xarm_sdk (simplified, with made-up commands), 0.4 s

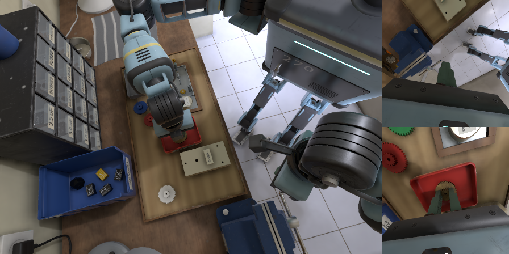R 467 -240 923, 1 0 -100, -80 61 -1, 18. L 426 55 1085, 0 0 -100, -100 -4 0, 0. Base. Camera 565 -40 1532, -22 -28 -93, -61 79 -9
right.set_servo_cartesian([467.1, -239.8, 923.3, -179.6, 0.5, -127.3])
right.set_gripper_position(141)
left.set_servo_cartesian([426.0, 54.8, 1085.2, -179.8, 0.2, -87.5])
left.set_gripper_position(0)
base.move(0.0, 0.0, 0.0)

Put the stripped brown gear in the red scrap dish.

right.set_gripper_position(257)
left.set_servo_cartesian([425.8, 54.8, 1085.5, -179.7, 0.2, -87.5])
left.set_gripper_position(1)
base.move(-0.3, -0.1, 0.0)
